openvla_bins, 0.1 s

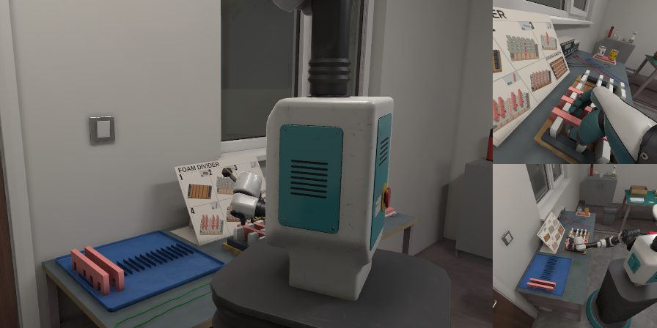R 4 190 1371, -30 81 51, 65 -22 73, 24, tips 15 27 124, 24 66 126, 6 66 125, -10 40 67, -21 39 59. Base. Camera 568, 1 -98 -19

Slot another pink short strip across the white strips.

122 125 123 127 114 123 64 128 128 128 128 128 128 128 128 128 128 128 128 128 128 128 128 128 128
